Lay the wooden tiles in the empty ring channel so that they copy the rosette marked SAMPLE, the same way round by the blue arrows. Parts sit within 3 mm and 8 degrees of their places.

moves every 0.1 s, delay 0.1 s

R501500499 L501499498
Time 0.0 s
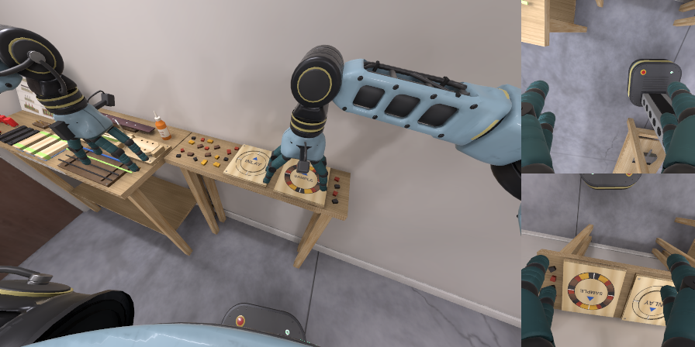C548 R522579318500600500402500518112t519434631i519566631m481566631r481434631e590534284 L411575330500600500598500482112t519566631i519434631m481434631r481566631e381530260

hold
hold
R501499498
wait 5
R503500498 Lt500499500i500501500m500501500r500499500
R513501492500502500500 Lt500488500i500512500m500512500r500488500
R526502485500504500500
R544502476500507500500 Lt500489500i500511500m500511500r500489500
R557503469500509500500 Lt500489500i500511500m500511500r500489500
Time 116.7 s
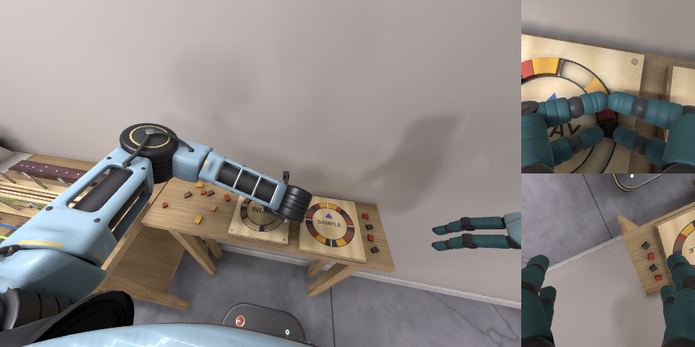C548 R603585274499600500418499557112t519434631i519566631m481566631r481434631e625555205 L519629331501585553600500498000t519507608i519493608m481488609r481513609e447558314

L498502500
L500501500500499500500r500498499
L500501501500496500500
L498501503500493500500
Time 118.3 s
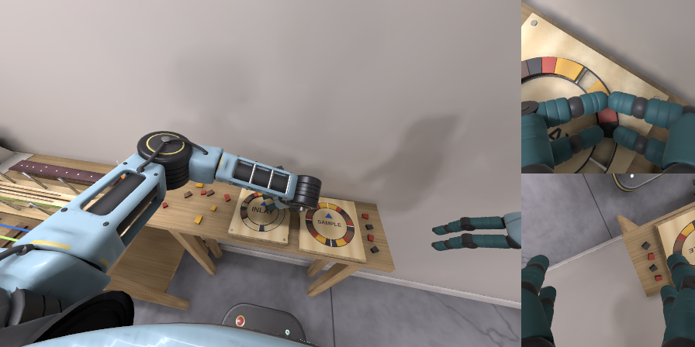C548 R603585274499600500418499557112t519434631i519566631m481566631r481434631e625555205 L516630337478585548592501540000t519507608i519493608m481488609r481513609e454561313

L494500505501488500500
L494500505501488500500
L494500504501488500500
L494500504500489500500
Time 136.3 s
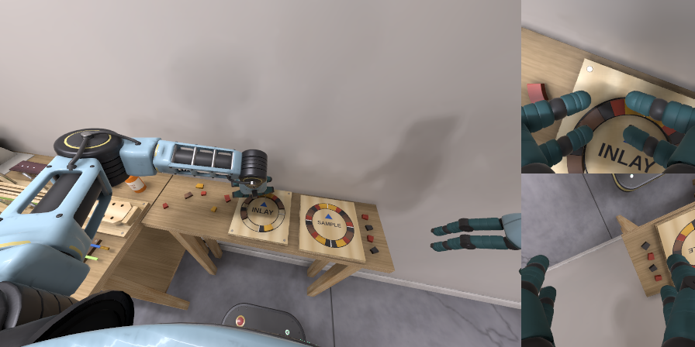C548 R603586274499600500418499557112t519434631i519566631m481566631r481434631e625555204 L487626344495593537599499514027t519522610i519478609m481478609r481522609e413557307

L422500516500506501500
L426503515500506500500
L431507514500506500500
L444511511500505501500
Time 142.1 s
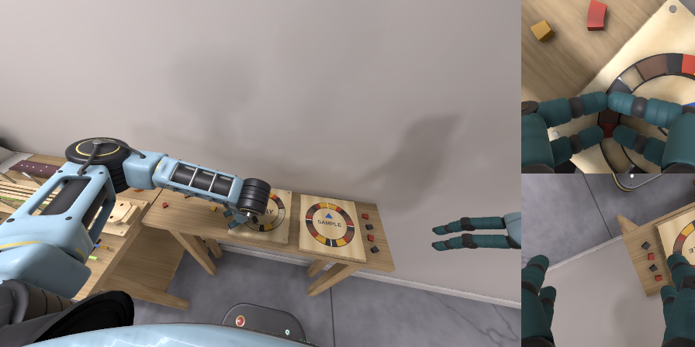C548 R603585274499600500418499557112t519434631i519566631m481566631r481434631e625555205 L486631322480592532585500553000t519506608i519493608m481488609r481512610e423563311

hold
hold
hold
hold
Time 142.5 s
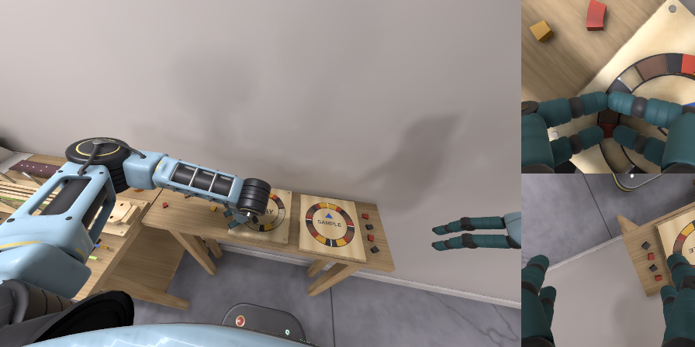C548 R603585274499600500418499557112t519434631i519566631m481566631r481434631e625555205 L486631322480592532585500553000t519506608i519493608m481488609r481512609e423563311

L498499500t500501500i500499500m500502499r500498499
L498497500t500505500i500495500m500499499r500501499
L498493500t500508501i500492501m500497500r500503500
L494486502500502500500t500508501m500496500
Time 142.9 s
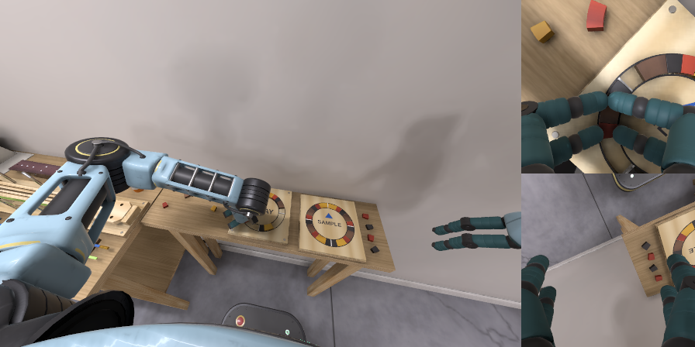C548 R603585274499600500418499557112t519434631i519566631m481566631r481434631e625555205 L486630322480592532585500553005t519511609i519489608m481487609r481513609e423562311

L488481506501506501500
L476484512502511501500t500502500
L465491518503516501500
L452498525503522502500e445487472
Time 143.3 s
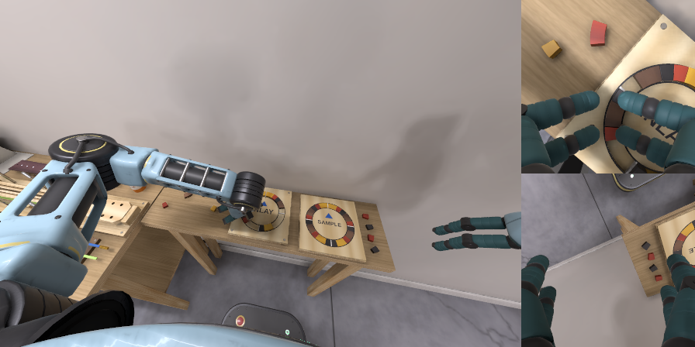C548 R603585274499600500418499557112t519434631i519566631m481566631r481434631e625555205 L481626325482592535589500545014t519516609i519485609m481484609r481515609e414558308

L443500530504526502500e438486461
L438501531505528501500
L436500531506529501500
L438496529506528500500
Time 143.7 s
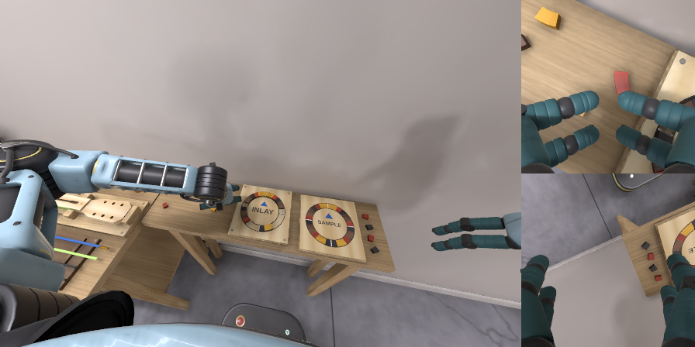C548 R603585274499600500418499557112t519434631i519566631m481566631r481434631e625555204 L463626336493590543599500516015t519516609i519485609m481484609r481515609e392555292

L441493528506526500500
L451493522504521500500
L463494517504516500500
L478496510
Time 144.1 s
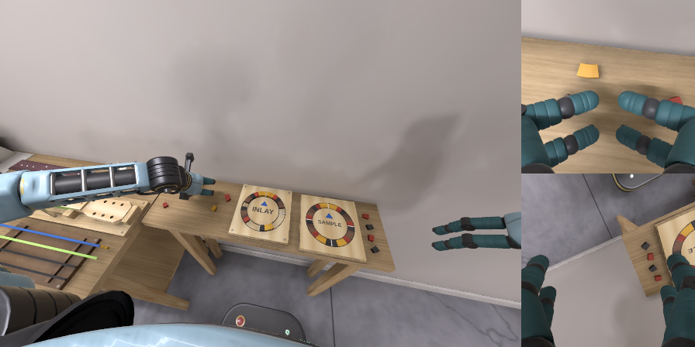C548 R603585274499600500418499557112t519434631i519566631m481566631r481434631e625555205 L444624346507587548599500486015t519516609i519485609m481484609r481515609e381555274

hold
hold
hold
L500499499
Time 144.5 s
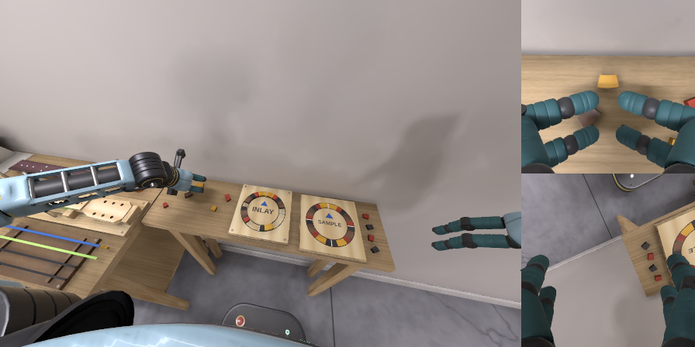C548 R603585274500600500418500557112t519434631i519566631m481566631r481434631e625555205 L440623347509587549598500481015t519516609i519485609m481484609r481515609e380555272

hold
Lt500498502i500500503m500501503r500500503
Lt500487510i500502514m500499514r500498514
Lt500473514i500504525m500502525r500496525
Lt500462509i500500526m500504526r500500526
Lt500460498i500504517m500505518r500496517
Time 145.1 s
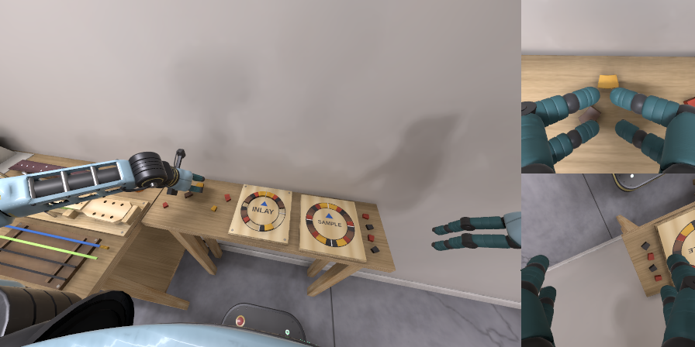C548 R603585274500600500418500557112t519434631i519566631m481566631r481434631e625555205 L440623347509587549598500481000t519499623i519485628m481483627r481514628e380555272

L500500499500501500500m500506508
Li500513501
Lt499488490i500511500m500503499r500497500
Lt496497496i500520495m500505495r500492494
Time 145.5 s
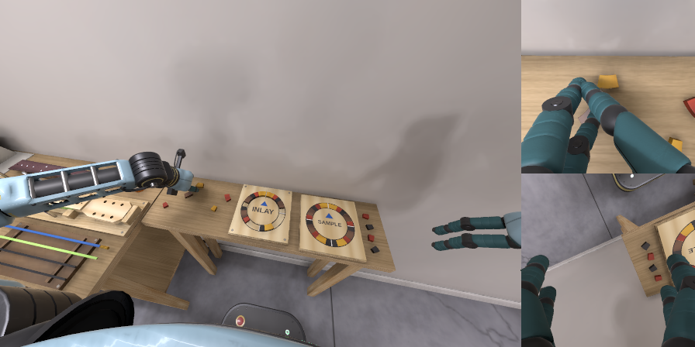C548 R603585274500600500418500557112t519434631i519566631m481566631r481434631e625555205 L440623347510587549598500481000t518479628i519468641m481489640r481511639e380555272

Lt490508501i500519484m500503484r500496484
Lt486516502i500516470m500498473r500503474
Lt488515502i500511471m500495469r500506471
Lt494511501i500509475m500495477
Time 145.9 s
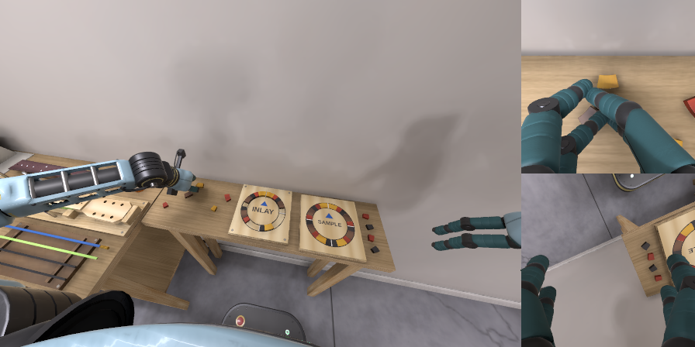C548 R603585274500600500418500557112t519434631i519566631m481566631r481434631e625555205 L440623347510587549598500480000t507491630i519483626m481492624r481508623e380555272

Lt496508500i500500490
Lt497503500i500498497r500502495
Lt498500500i500499497m500499498
L500501505
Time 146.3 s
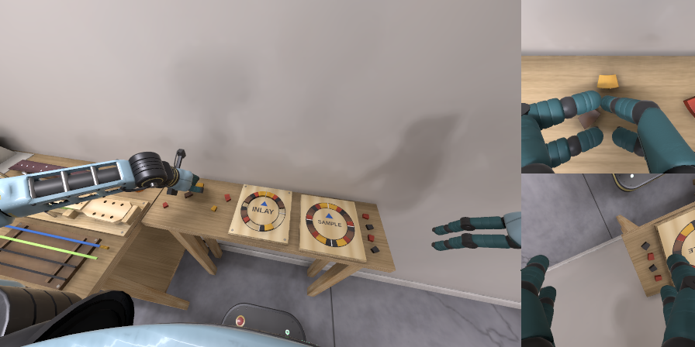C548 R603585274500600500418500557112t519434631i519566631m481566631r481434631e625555205 L440623347510587549598500481000t502500631i519485610m481488606r481512606e380555272

L501504517t499499500i500501496
L502509528t499501501i500501498
L502513534500499500500t499501501
L501516529i500501499
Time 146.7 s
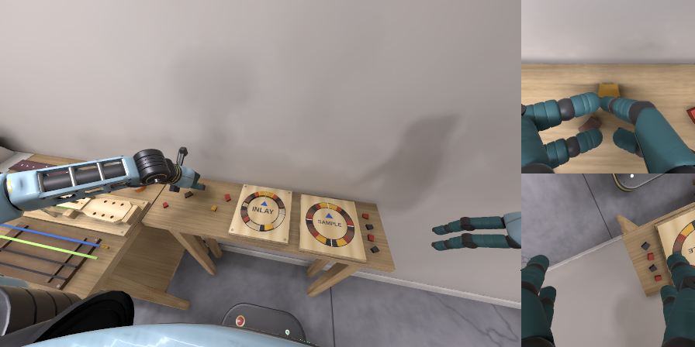C548 R603585274500600500418500557112t519434631i519566631m481566631r481434631e625555205 L441626356510587549598500481000t501500632i519486606m481487606r481512606e383555279

L500517516
L500515505
L500512500
L500508499e503499505
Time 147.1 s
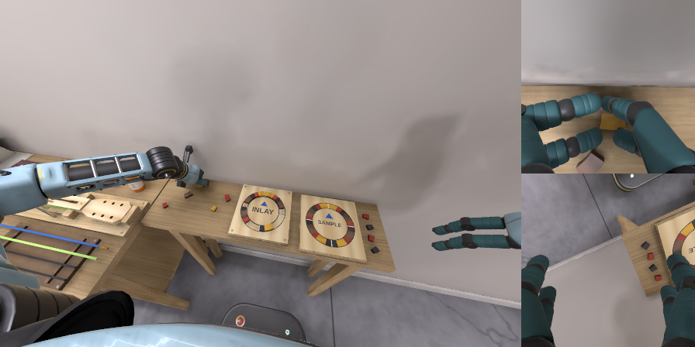C548 R603585274500600500418500557112t519434631i519566631m481566631r481434631e625555205 L441631360509587549598500481000t501500632i519487605m481487606r481512606e385556282

hold
hold
hold
hold
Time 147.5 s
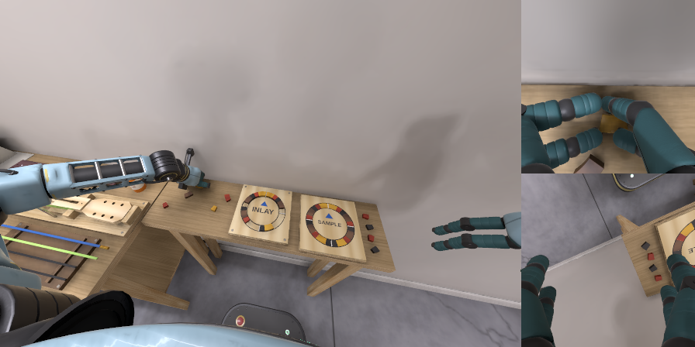C548 R603585274500600500418500557112t519434631i519566631m481566631r481434631e625555205 L441633360509587549598500481000t501500632i519487605m481487606r481512606e386555283

L500499494
L500499490
L501500486
L501500486
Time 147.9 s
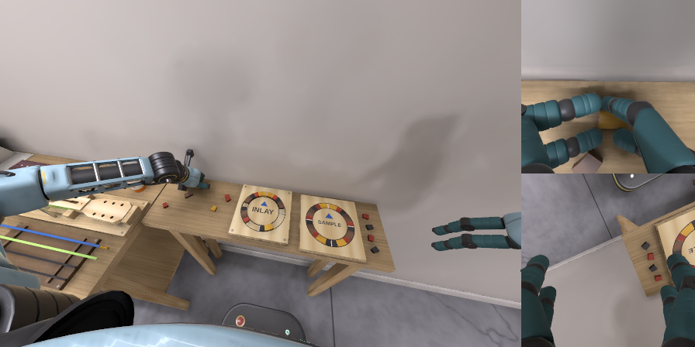C548 R603585274500600500418500557112t519434631i519566631m481566631r481434631e625555205 L441633357509587549598500481000t501500632i519487605m481487606r481512606e385556282

L501500485
L500500485
L500500485
L501499486
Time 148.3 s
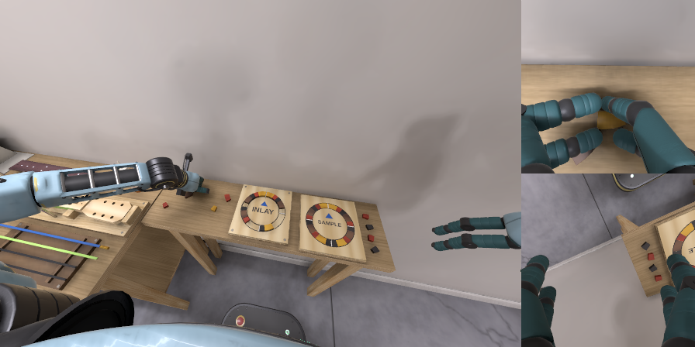C548 R603585274499600500418500557112t519434631i519566631m481566631r481434631e625555205 L442633352509587549598500481000t501500632i519487605m481487606r481512606e383556279

L500495491
L500491495
L500484498
L500478496
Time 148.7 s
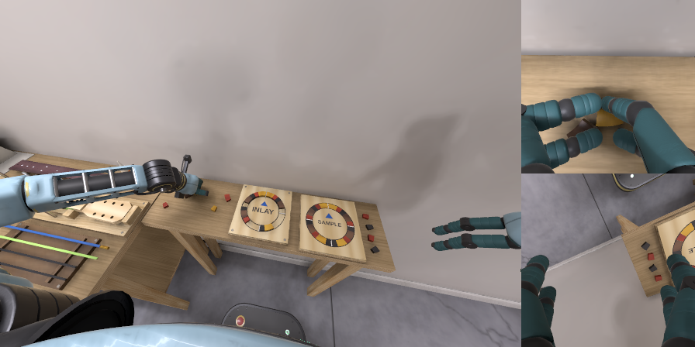C548 R603585274500600500418500557112t519434631i519566631m481566631r481434631e625555205 L442630350509587549598500481000t501500632i519487605m481487606r481512606e382556277

L501477482
L502479469
L502487472
hold
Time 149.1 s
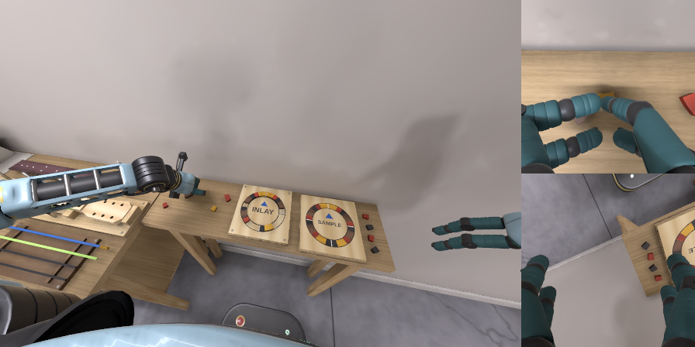C548 R603585274499600500418500557112t519434631i519566631m481566631r481434631e625555205 L442623343509586549598500481000t501500632i519487605m481487606r481512605e379555270

hold
L500500499
hold
hold
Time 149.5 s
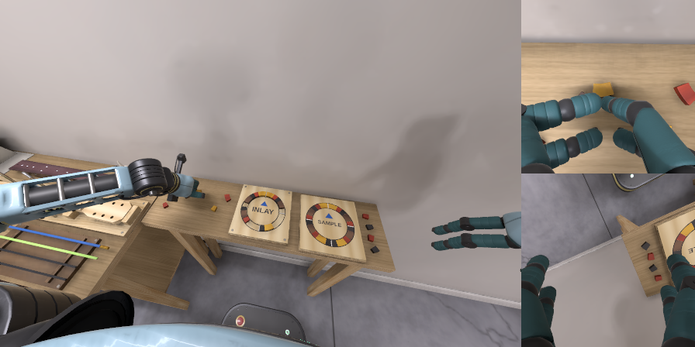C548 R603585274499600500418500557112t519434631i519566631m481566631r481434631e625555205 L442623342509587549598500481000t501500632i519487605m481487606r481512606e379555270

hold
hold
L500500498
hold
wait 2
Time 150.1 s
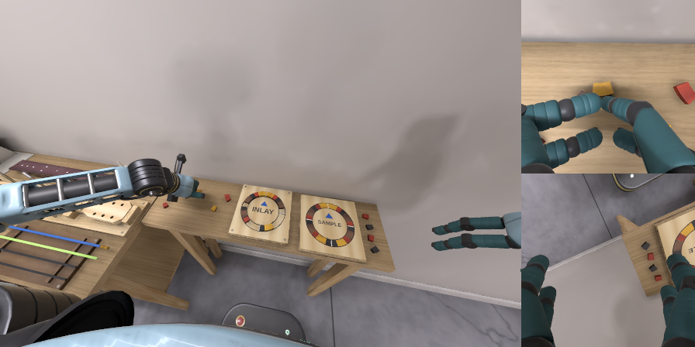C548 R603585274500600500418500557112t519434631i519566631m481566631r481434631e625555205 L442623342509587549598500481000t501500632i519487605m481487606r481512605e379555270

L499499499t501503501i500498503m500498503r500502503
Lt505519505i500488515m500488515r500512515
Lt511542505i500468525m500468525r500532525
Lt514555500i500457523m500456523r500544523
Lt512546495i500462513m500461513r500539513
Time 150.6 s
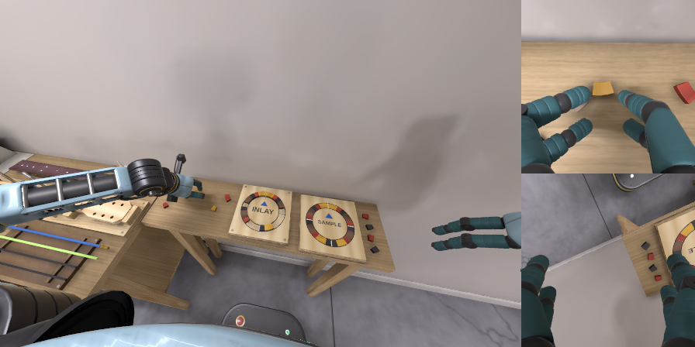C548 R603585274500600500418500557112t519434631i519566631m481566631r481434631e625555205 L442623342509587549598500481076t513546637i519454631m481454631r481545631e379555269

Lt507528493m500476503
Lt504513495i500485499m500486499r500514499
Li500492499
Lt501502499
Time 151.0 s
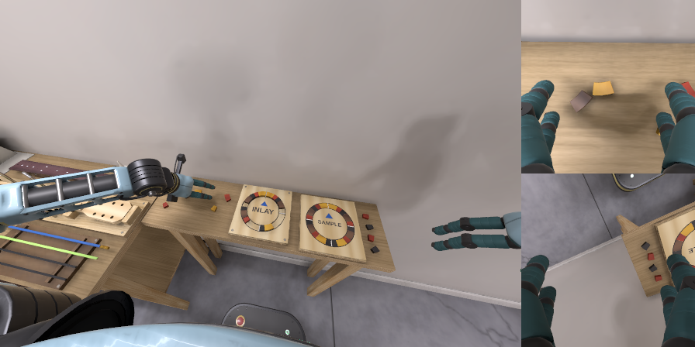C548 R603585274500600500418500557112t519434631i519566631m481566631r481434631e625555205 L442623342509587549598500481112t518566631i519436631m481436632r481564632e379555269

L497500499499503501500t500489500i500511500m500511500r500489500
L491502498497508501500t500488500i500512500m500511500r500489500
L482504497494515502500t500489499m500510499r500490499
L473506496491523503500t500490499i500509499m500509499r500491499
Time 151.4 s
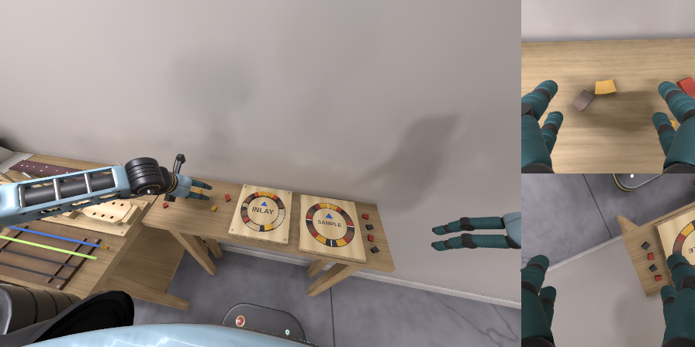C548 R603585274499600500418499557112t519434631i519566631m481566631r481434631e625555205 L438624341513589543595501470091t518553631i519446632m481446631r481554631e378555267

L468506495489528504500t500488498i500510500m500510500r500490500
L465505495488532505500t500487491i500511496m500511496r500489495
L466506494489533507500t500484485i500511490m500511490r500488489
L468509493490532508500t500485484i500514485m500514485r500485484
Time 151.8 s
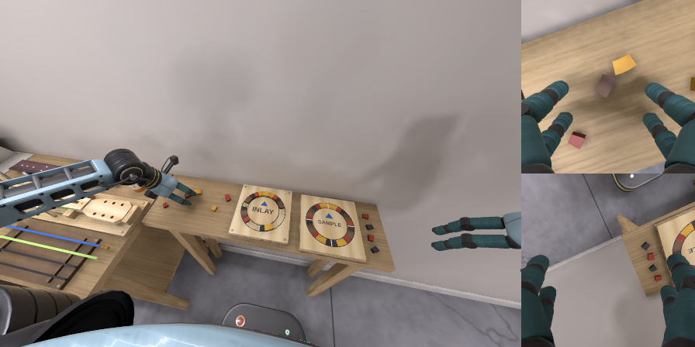C548 R603585274500600500418499557112t519434631i519566631m481566631r481434631e625555205 L428626339519594527581500441065t518538623i519457628m481457628r481542628e377555263

L474511493491528508500t500488488i500515484m500515484r500485485
L480511493493522507500t500491492i500512487m500513487r500488488
L486507495496515505500t500493495i500509490m500509490r500491491
L492504497498508503500t500498498i500508495m500508495r500493495
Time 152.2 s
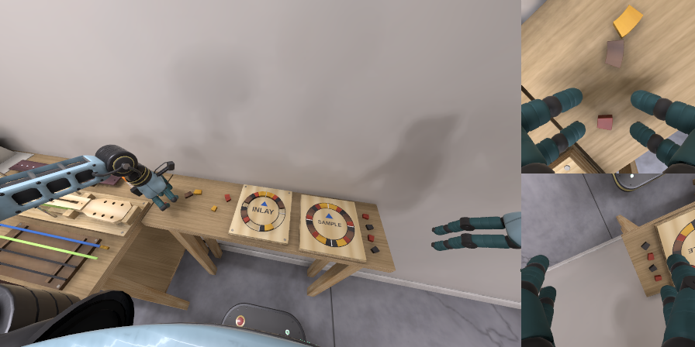C548 R603585274500600500418500557112t519434631i519566631m481566631r481434631e625555205 L420630337517598513560500420033t518523609i519474611m481474611r481526611e377555264

L497501498t500498499i500502497m500502497r500498497
Li500503499m500503499r500497499
Lt500497499i500502499m500502499r500498499
Lt500499500i500501500m500501500r500499500
Li500501500m500501500r500499500
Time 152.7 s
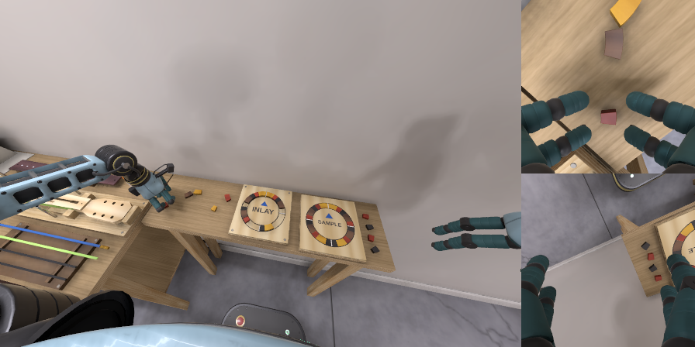C548 R603585274500600500418500557112t519434631i519566631m481566631r481434631e625555205 L420630337516598512559500419028t518522609i519478609m481478609r481522609e377555265

hold
hold
L501500500
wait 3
L499507498t500495500i500505500m500505500r500495500
L499515498
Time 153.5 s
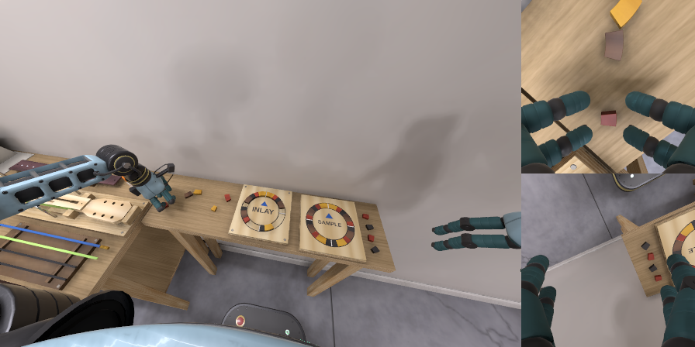C548 R603585274500600500418500557112t519434631i519566631m481566631r481434631e625555205 L420631337516598512559500419028t518522609i519478609m481478609r481522609e377555265

L499517498t500495500i500505500m500505500r500495500
L500513499t500495500i500505500m500505500r500495500
L500507499t500495500i500505500m500505500r500495500
Lt500495500i500505500m500505500r500495500
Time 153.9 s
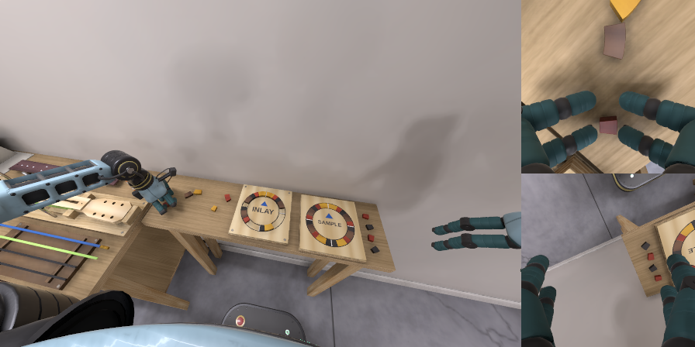C548 R603585274500600500418500557112t519434631i519566631m481566631r481434631e625555205 L420636337516598512559500419015t518515609i519484609m481484609r481516609e378555266

Lt500495500i500505500m500505500r500495500
Lt500495500i500505500m500505500r500495500
Lt500495500i500505500m500499500r500501500
Lt500495500i500505500r500501500
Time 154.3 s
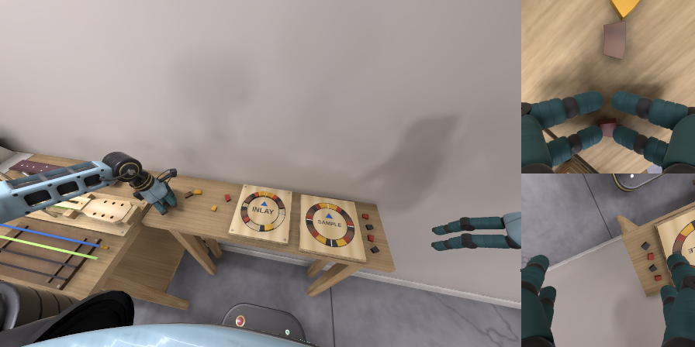C548 R603585274500600500418499557112t519434631i519566631m481566631r481434631e625555205 L420636337516598512559500419003t518509609i519490609m481488610r481512610e378556266

Li500505500m500499499
Lt500500499i500501499m500502499r500498499
L500498499t500500499i500501498m500504499r500497499
L501495499m500504499
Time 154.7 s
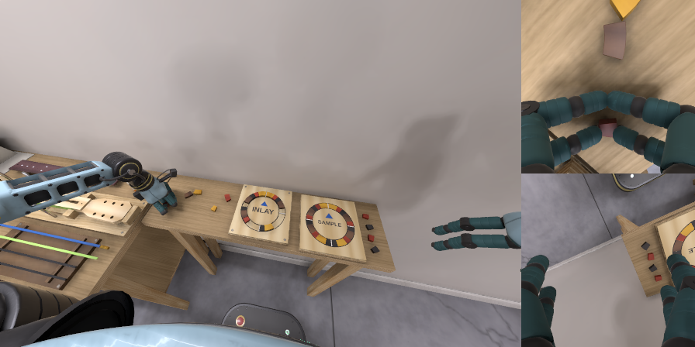C548 R603585274500600500418500557112t519434631i519566631m481566631r481434631e625555205 L420636337516598512559500419000t518506609i519492609m481487609r481512609e378556266

L506486498t500498499i500503498m500505498r500495498
L514477496i500502499m500504498r500496498
L529474493m500503498
L544476490500501500500
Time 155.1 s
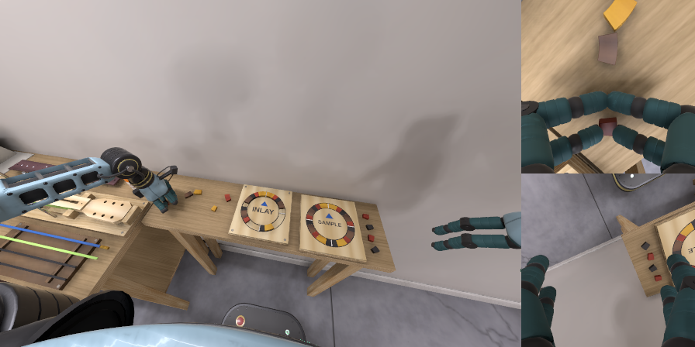C548 R603585274500600500418500557112t519434631i519566631m481566631r481434631e625555205 L424630336516598512559501419000t518506609i519493609m481488609r481512610e378555266

L559484487
Re501500500 L569492485e513495534
L575498483e518495543
L576499482e524494548
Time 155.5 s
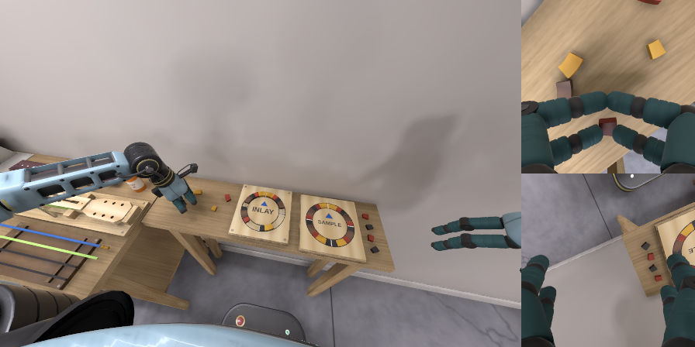C548 R603586274500600500418500557112t519434631i519566631m481566631r481434631e625555205 L447626331516598512558501419000t518506609i519493609m481488609r481512610e382554276

L576500481e533496552
L577499481500501499500e541495554
L578499482e548496554
L578500482e557498552
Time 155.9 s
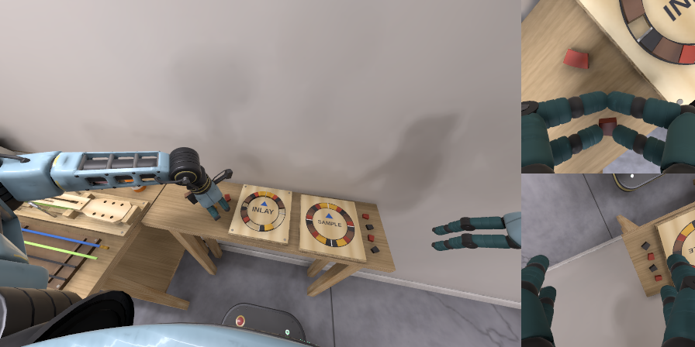C548 R603585274500600500418500557112t519434631i519566631m481566631r481434631e625555205 L473626325516598512558501418000t518506609i519493609m481488609r481512610e395552295

L577500482
L577500482
L574501482
L568503484500501499500
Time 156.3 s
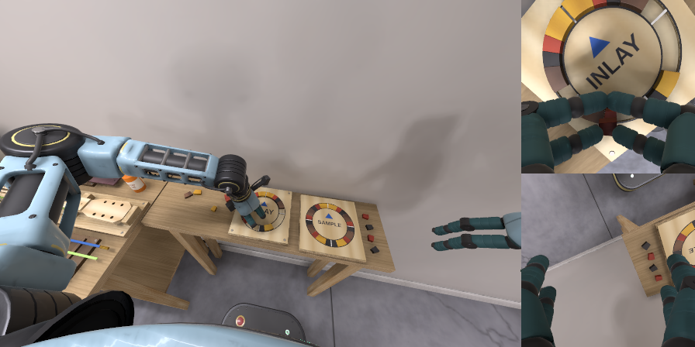C548 R603585274500600500418500557112t519434631i519566631m481566631r481434631e625555205 L500626319515598512557501418000t518506609i519493609m481488609r481512610e417553309

L555507486
L541509490
L524508494
hold
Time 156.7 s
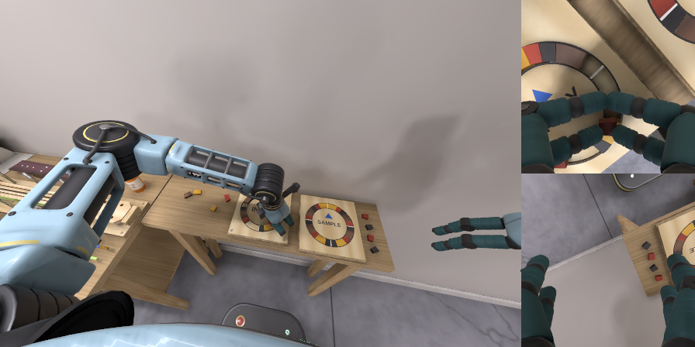C548 R603585274499600500418500557112t519434631i519566631m481566631r481434631e625555205 L516629315516598512557501418000t518506609i519493609m481488609r481512610e433556314

L502501499
hold
hold
Lt500500499i500501499
hold
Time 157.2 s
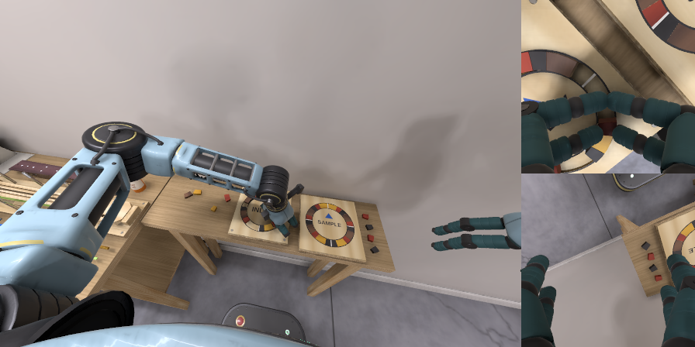C548 R603585274499600500418499557112t519434631i519566631m481566631r481434631e625555205 L517630315516598512557500418000t518506608i519493609m481488609r481512610e434556314

hold
L498500500t500499500i500502499
hold
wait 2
L498500499
